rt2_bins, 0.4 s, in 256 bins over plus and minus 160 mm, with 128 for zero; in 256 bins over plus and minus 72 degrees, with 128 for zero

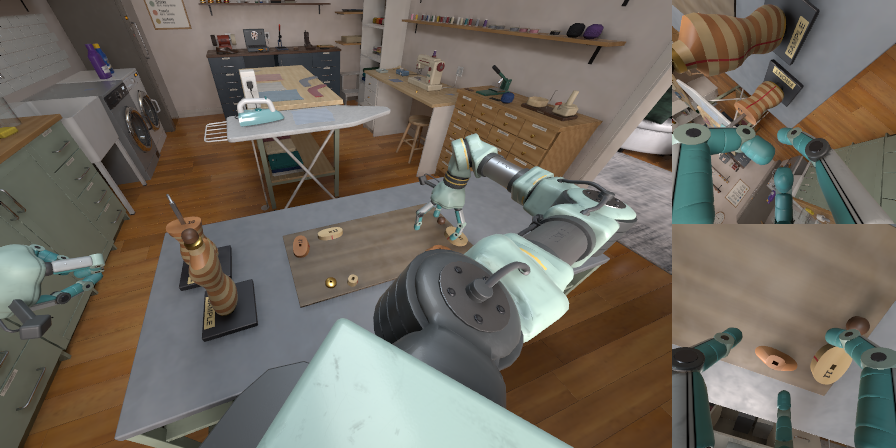R 95 -718 80, 5 5 -100, -75 -65 -7, 104, tips 0 -60 147, 52 30 147, -52 30 147. L 561 -74 243, 24 -59 -77, -29 71 -64, 9, tips 0 0 147, 17 -9 108, -16 -10 108. Base. Head -59 42. Camera 67 -75 597, 38 -63 -67, -85 -52 0

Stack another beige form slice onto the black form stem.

0 98 105 117 128 127 137 67 128 128 128 128 128 128 128 128 128 128 128 128 128 128 128 238 128 128 128 128 128 128 128 128 128 128 128 128 128 128
